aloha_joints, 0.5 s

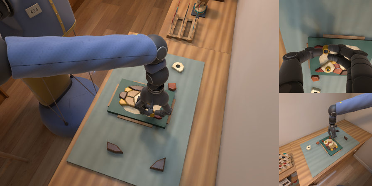R joints 114 27 -122 96 -68 19 -34, 821 -155 75, 0 0 -100, -99 -17 0, 12, tips 0 -18 159, 15 16 160, -15 17 160. Torso joints 610. Base. Camera 980 -578 893, -26 49 -83, 88 47 0
[1.996, 0.473, -2.125, 1.668, -1.192, 0.334, -0.589, 0.08, 0.000, -0.018, 0.159, 0.015, 0.016, 0.160, -0.015, 0.017, 0.160, 0.610, 0.000, 0.000, 0.000]

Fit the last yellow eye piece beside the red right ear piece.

[1.977, 0.454, -2.112, 1.714, -1.175, 0.309, -0.522, 0.00, 0.000, -0.008, 0.153, 0.015, 0.008, 0.156, -0.015, 0.009, 0.156, 0.611, 0.000, 0.000, 0.000]
